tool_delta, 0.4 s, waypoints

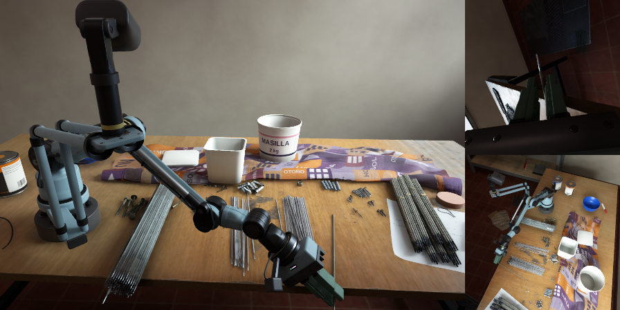R 202 525 482, 73 64 -24, -62 76 18, 14. Camera 532, 0 41 91, 100 1 0

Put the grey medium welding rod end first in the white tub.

R500500500500500500486
